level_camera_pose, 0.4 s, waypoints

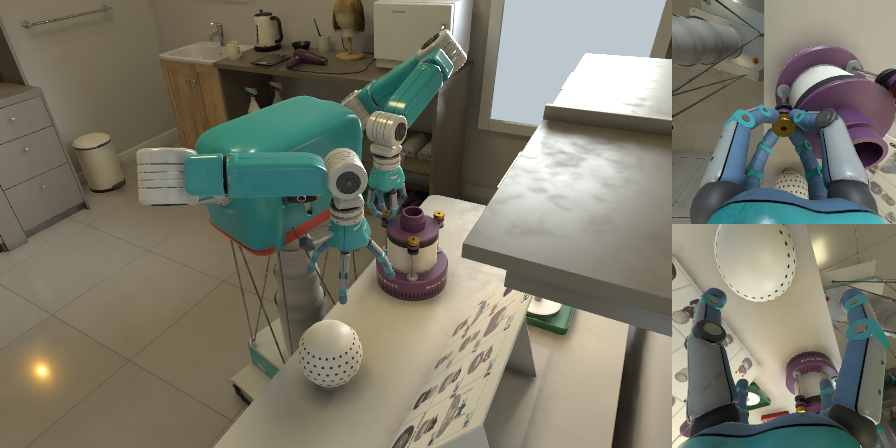R -9 579 712, 0 100 0, 19 0 98, 126, tips 0 -78 120, 77 0 120, 0 77 121, -77 0 121. L 84 610 969, -1 100 -1, 95 1 32, 19, tips 0 16 123, 16 0 123, 0 -16 123, -16 0 123. Base. Camera 783, -3 55 84, 100 6 0
R498645428500600500519500598126t500500500i500500500m500500500r500500500 L521653492499600499595501532019t500500500i500500500m500500500r500500500 B500500500

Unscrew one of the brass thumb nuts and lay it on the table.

Rt500508503i496500502m500494502r507500502 L521652492499600499596501529004t500492496i488500494m500511495r511500494 B501500500
